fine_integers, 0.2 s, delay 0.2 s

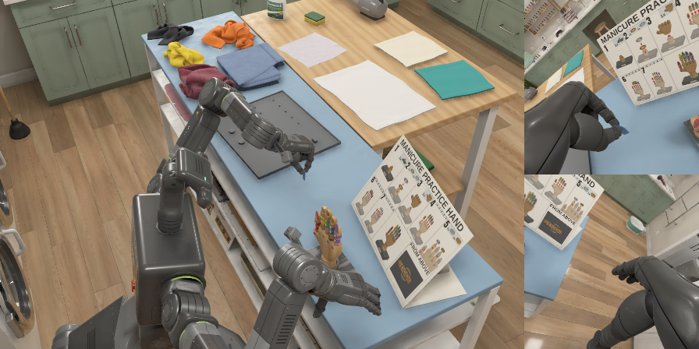R 412 -401 322, 0 0 -100, 100 0 0, 96, tips 15 -12 123, 21 106 124, 4 106 125, -13 107 122, -28 104 102. L 470 85 275, 11 3 -99, -96 -27 -11, 0, tips 15 -41 124, 17 -54 125, 7 -45 63, -10 -42 56, -22 -41 51. Base. Camera 146 -986 1296, 14 72 -68, 97 -24 -5
41171,-40095,32172,22209,22215,59,9600,1496,-1206,12306,2111,10565,12424,395,10633,12532,-1254,10669,12163,-2814,10436,10223,47036,8506,27452,-24358,18386,-1009,0,1504,-4147,12405,1656,-5382,12534,676,-4538,6277,-994,-4199,5604,-2173,-4128,5078,0,0,0

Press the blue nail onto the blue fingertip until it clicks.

41184,-40065,32188,22211,22219,59,9600,1492,-1200,12307,2112,10562,12425,393,10631,12533,-1256,10666,12164,-2816,10434,10224,47999,-1479,30669,-24228,18452,-1148,0,1681,-5236,12011,1823,-4414,12139,676,-4536,6260,-1042,-4150,5664,-2117,-4086,5104,-8,-8,-4
